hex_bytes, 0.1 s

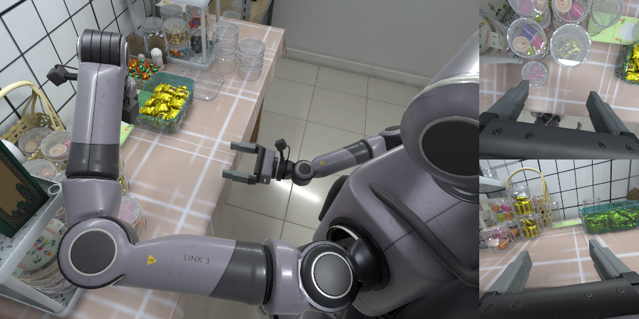R 14 702 537, -98 1 20, 20 -1 98, 94. L -227 485 424, -18 98 6, 32 0 95, 94. Camera 765, 4 79 61, 100 -6 0

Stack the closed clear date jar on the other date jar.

800801800800800800000800801800800800800000
